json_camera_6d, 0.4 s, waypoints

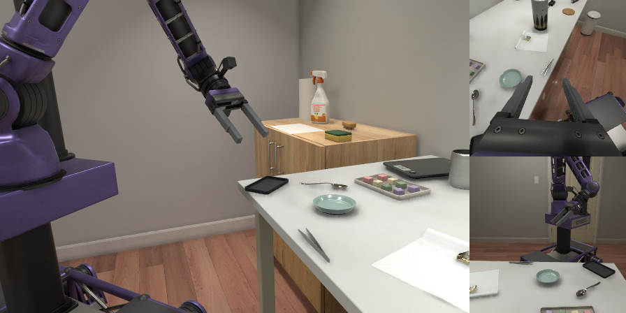R 35 -49 747, 51 72 -47, -81 21 -54, 63. Camera 1063, -6 -97 -23
{"arm": {"position": [0.035, -0.049, 0.747], "rotation": [0.292, -0.660, -0.693, -0.811, 0.213, -0.545], "gripper": 0.063}}

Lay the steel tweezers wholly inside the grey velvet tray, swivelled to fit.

{"arm": {"position": [0.118, 0.043, 0.665], "rotation": [0.122, -0.674, -0.729, -0.953, 0.127, -0.277], "gripper": 0.046}}
